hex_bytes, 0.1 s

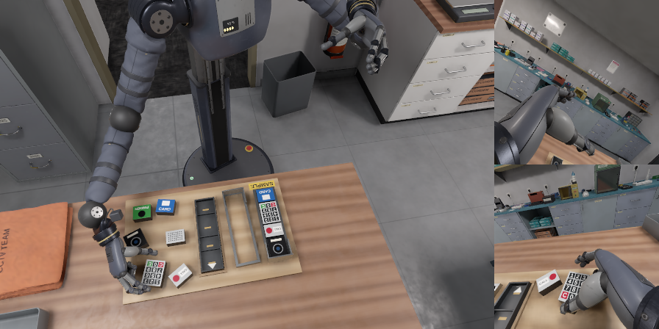R -269 947 252, 71 70 -5, -8 0 -100, 87, tips 15 -4 125, 24 98 126, 6 98 126, -10 40 66, -21 39 60. L 223 458 589, -68 23 -70, -66 24 72, 96, tips 15 12 123, 21 -106 124, 4 -106 125, -13 -107 122, -28 -104 102. Camera 1011, 1 84 54, 100 -1 0

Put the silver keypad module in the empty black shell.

7DA802826800800800178800800800800800800800800800800800800800800800800800800800800800000800800800800800800800800800800800800800800800
